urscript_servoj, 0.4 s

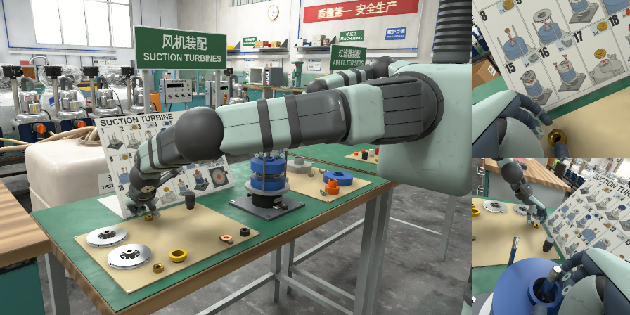R joints 105 31 66 97 27 -13 -49, 500 7 141, -31 33 -89, 73 68 0, 20, tips 14 16 91, 14 60 92, 5 37 53, -8 35 47. L joints 80 53 75 67 22 -5 -52, 635 335 14, 8 -42 -90, -98 -19 0, 16, tips 14 -20 91, 14 -59 92, 5 -36 62, -8 -34 55. Torso joints 743. Base. Camera -164 769 416, 70 -67 -26, -69 -73 1
servoj([1.8246, 0.5479, 1.1528, 1.7014, 0.4670, -0.2314, -0.8593]) # right
rq_move(193) # right
set_thumb([0.014, 0.016, 0.091]) # right
set_index([0.014, 0.060, 0.092]) # right
set_middle([0.005, 0.037, 0.053]) # right
set_ring([-0.008, 0.035, 0.047]) # right
servoj([1.3946, 0.9294, 1.3147, 1.1711, 0.3907, -0.0788, -0.9159]) # left
rq_move(205) # left
set_thumb([0.014, -0.020, 0.091]) # left
set_index([0.014, -0.059, 0.092]) # left
set_middle([0.005, -0.036, 0.062]) # left
set_ring([-0.008, -0.034, 0.055]) # left
set_torso([0.743])
set_base([0.000, 0.000, 0.0000])

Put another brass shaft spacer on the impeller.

servoj([1.7573, 0.5500, 1.1543, 1.6881, 0.4450, -0.2013, -0.9048]) # right
rq_move(240) # right
set_thumb([0.015, 0.029, 0.086]) # right
set_index([0.016, 0.047, 0.087]) # right
servoj([1.3583, 0.8989, 1.3066, 1.1164, 0.3496, -0.0963, -0.9200]) # left
rq_move(204) # left
set_base([0.000, 0.000, 0.0002])
